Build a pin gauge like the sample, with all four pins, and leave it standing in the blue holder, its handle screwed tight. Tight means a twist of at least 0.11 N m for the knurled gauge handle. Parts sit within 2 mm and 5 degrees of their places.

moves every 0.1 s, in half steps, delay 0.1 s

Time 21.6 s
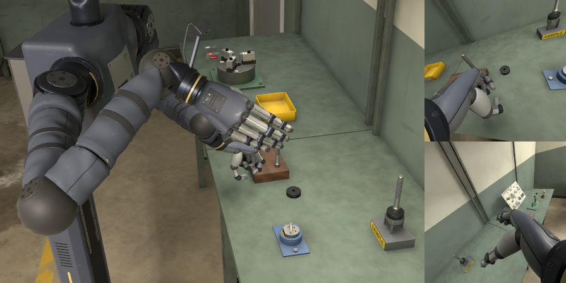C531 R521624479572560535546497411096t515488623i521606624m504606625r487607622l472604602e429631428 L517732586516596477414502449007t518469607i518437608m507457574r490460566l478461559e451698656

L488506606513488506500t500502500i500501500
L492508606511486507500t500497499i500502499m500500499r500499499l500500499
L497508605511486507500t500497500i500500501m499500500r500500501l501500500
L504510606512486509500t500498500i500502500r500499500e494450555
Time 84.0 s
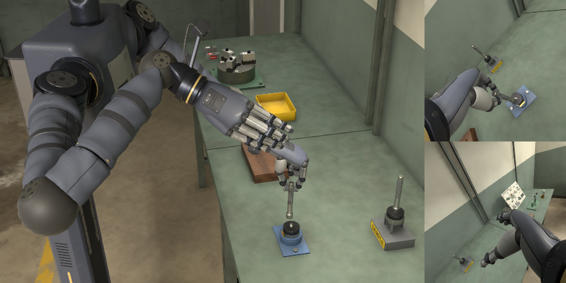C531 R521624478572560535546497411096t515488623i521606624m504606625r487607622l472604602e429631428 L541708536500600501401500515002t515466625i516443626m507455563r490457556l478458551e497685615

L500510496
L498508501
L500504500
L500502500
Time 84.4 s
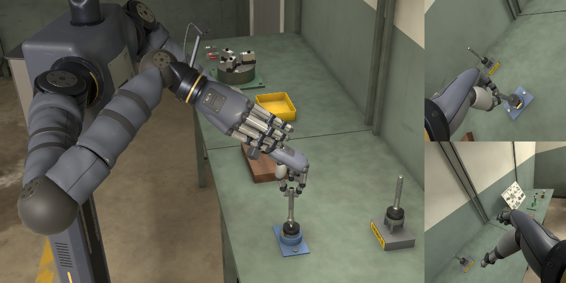C531 R521624479572560535546497411096t515488623i521606624m504606625r487607622l472604602e429631428 L541710534501600500402500517002t516466625i516443626m507455563r490457556l478458551e496685613

hold
hold
hold
hold
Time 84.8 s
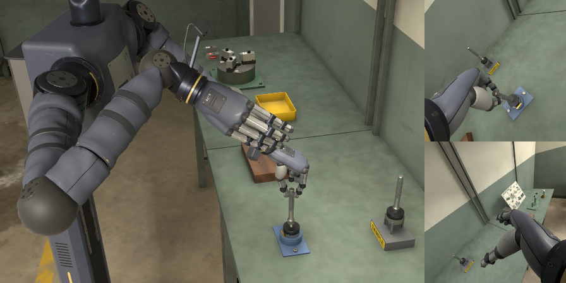C531 R521624478572560535546497411096t515488623i521606624m504606625r487607622l472604602e429631428 L541710534501600500402501517002t516466625i516443626m507455563r490457556l478458551e496686613

L501502502
L501504502
hold
hold
hold
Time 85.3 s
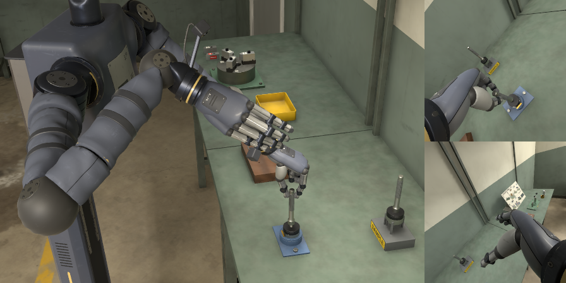C531 R521624478572560535546497411096t515488623i521606624m504606625r487607622l472604602e429631428 L541711534501600500402501517002t516466625i516443626m507455563r490457556l478458551e496686614

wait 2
L501500502
hold
L501502502
L498504501
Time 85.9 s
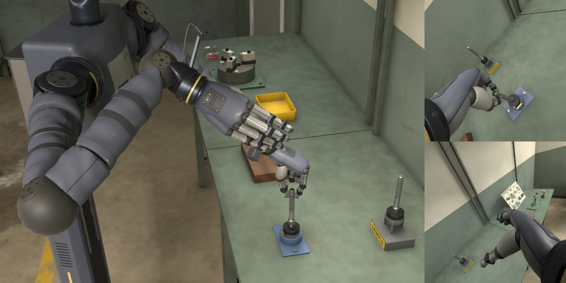C531 R521624478572560535546497411096t515488623i521606624m504606625r487607622l472604602e429631428 L542711534501600500402501517002t516466625i516443626m507455563r490457556l478458551e496686614

L498506501
L500504500
L500502500
hold
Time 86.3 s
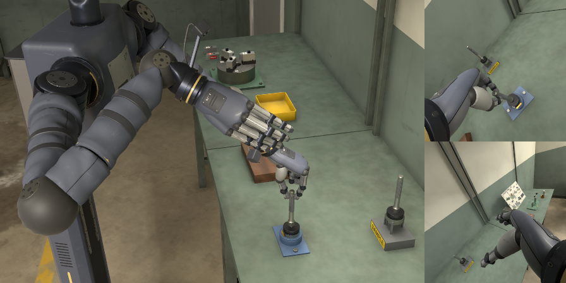C531 R521624478572560535546497411096t515488623i521606624m504606625r487607622l472604602e429631428 L542712534501600500402501517002t516465625i516443626m507455563r490457556l478458551e496686614

Lt501488496
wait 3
L497500499500504500500
L497500499501528502500
L499500498499556503500e519486550
L500500500498580501500
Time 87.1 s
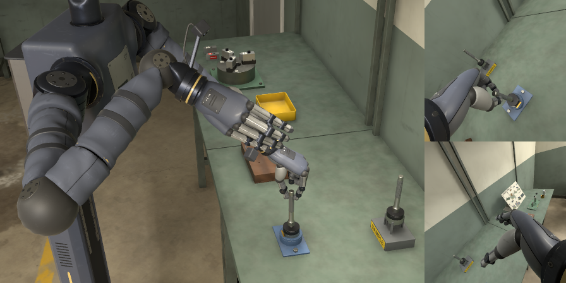C531 R521624478572560535546497411096t515488623i521606624m504606625r487607622l472604602e429631428 L541712534500600501405500531002t516465624i516443626m507455563r490457556l478458551e496686616

L499500503500594500500
L499500503500598500500
L500500500498598501500
L500500500498600501500
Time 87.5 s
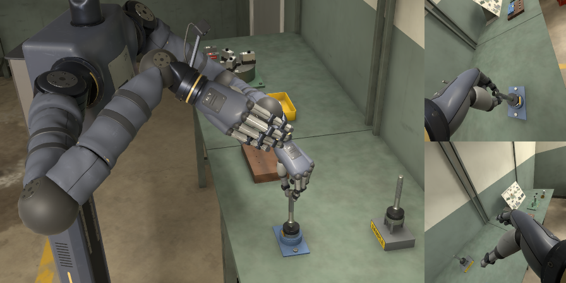C531 R521624479572560535546497411096t515488623i521606624m504606625r487607622l472604602e429631428 L541712534500600501446499584002t516465624i516443626m507455563r490457556l478458551e502679628

L500500500498600501500
L503500501498600501500
L500500500499600503500
L500500500499600503500
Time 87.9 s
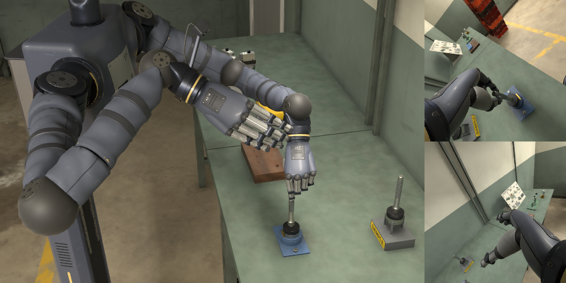C531 R521624479572560535546497411096t515488623i521606624m504606625r487607622l472604602e429631428 L541712534500600500516499599002t516465624i516443626m507455563r490457556l478458551e509671627

L500500500500600500500
L499500498500600500500
L499500498500598500500
L500498500500586500500
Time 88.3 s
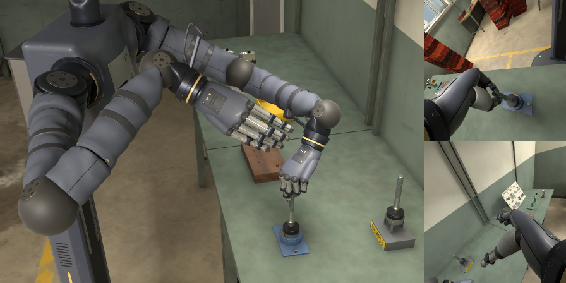C531 R521624478572560535546497411096t515488623i521606624m504606625r487607622l472604602e429631428 L541712534500600500578500562002t516465625i516443626m507455563r490457556l478458551e514662610

L498498501500570500500t499488496e500448416
L499498503500542500500
hold
hold
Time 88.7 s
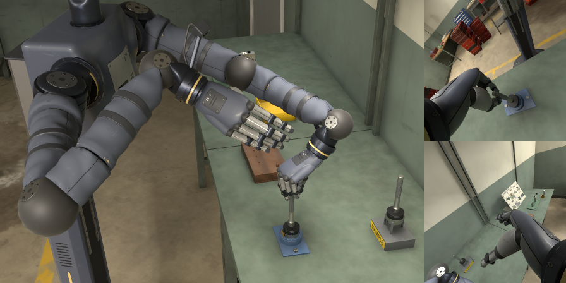C531 R521624478572560535546497411096t515488623i521606624m504606625r487607622l472604602e429631428 L541712534499600500597501525002t515465624i516443626m507455563r490457556l478458551e514653593

hold
Lt501491498i502510497
L499500498t500497499i500503499
Lt500501500i500499500
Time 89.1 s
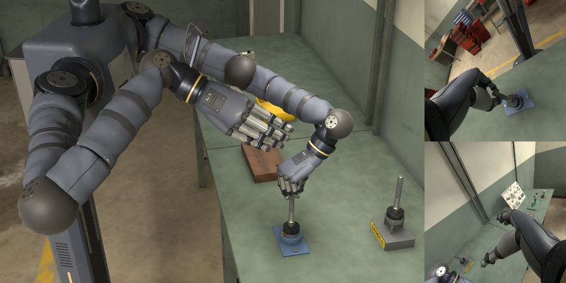C531 R521624479572560535546497411096t515488623i521606624m504606625r487607622l472604602e429631428 L541712534500600500597500525002t515466625i516442626m507455563r490457556l478458551e514653592

L500500500t500502500i500498500
Lt500503500i500497500
Lt500504500i499496500
Li499494500m500502503r500502504l500501504
